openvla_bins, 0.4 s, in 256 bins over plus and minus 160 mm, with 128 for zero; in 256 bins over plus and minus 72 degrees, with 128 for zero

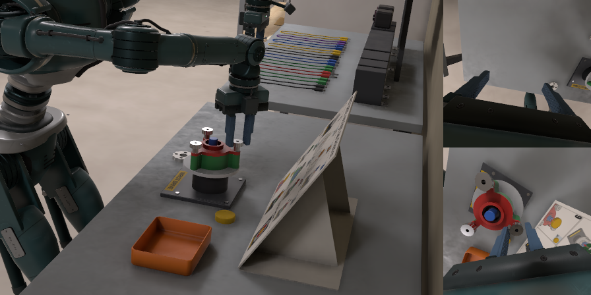R 37 -17 1641, -9 92 37, 89 -10 45, 33. L 86 -254 1967, -8 93 37, -27 33 -90, 110. Base. Camera 1540, 8 -93 -37

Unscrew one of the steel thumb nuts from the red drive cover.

128 128 128 120 209 160 32 128 128 128 128 128 128 255 128 128 128
